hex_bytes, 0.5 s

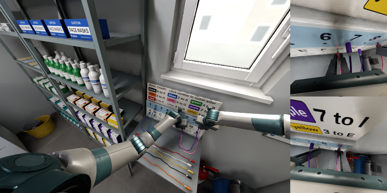R 440 667 455, 20 91 37, 87 0 -49, 12. L 337 758 513, 50 84 20, 81 -37 -45, 12. Base. Camera 1671, 0 61 79, 100 0 0

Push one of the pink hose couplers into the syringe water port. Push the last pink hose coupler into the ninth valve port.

88D80383D800800800FF988F7FB8457ED81680EFFF7FB7FF7FF
